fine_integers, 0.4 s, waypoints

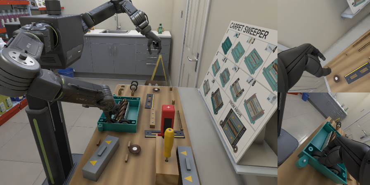R 338 -203 64, 0 4 -100, 1 100 4, 2, tips 13 29 105, 13 51 106, 6 37 54, -8 35 48, -18 35 44. L 530 136 300, 0 0 -100, -100 0 0, 17, tips 13 -19 104, 13 -59 105, 6 -37 62, -8 -33 55, -18 -33 50. Base. Camera 531 -886 548, -8 89 -44, 100 9 1
33830,-20251,6437,86,31389,584,231,1253,2930,10450,1286,5140,10572,570,3704,5424,-812,3527,4817,-1776,3477,4367,53043,13634,29981,22211,-22195,-68,1667,1284,-1878,10446,1279,-5917,10481,557,-3692,6203,-810,-3342,5545,-1804,-3276,4990,0,0,0

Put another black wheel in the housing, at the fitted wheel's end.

33830,-20251,6437,71,31386,538,162,1210,2886,10449,1284,5155,10578,563,3708,5500,-827,3501,4845,-1693,3384,4439,51458,14494,27481,19933,-24287,-2,982,1284,-2328,10396,1277,-5709,10479,554,-3699,6221,-810,-3442,5495,-1788,-3278,4998,-2,-29,0
